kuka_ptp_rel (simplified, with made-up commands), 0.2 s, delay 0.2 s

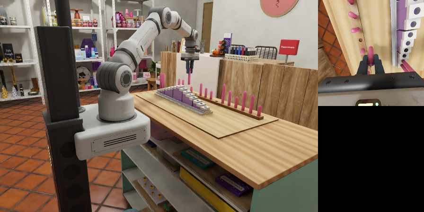R joints -26 49 59 0 71 -59, 682 302 177, 1 0 -100, -100 9 -1, 15. Torso joints 536. Base. Camera -245 -820 409, 50 81 -31, 85 -52 1

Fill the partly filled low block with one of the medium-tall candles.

PTP_REL {A1 -3.02, A2 -4.50, A3 5.07, A4 -0.07, A5 -0.71, A6 6.03}
GRIP(9.2)
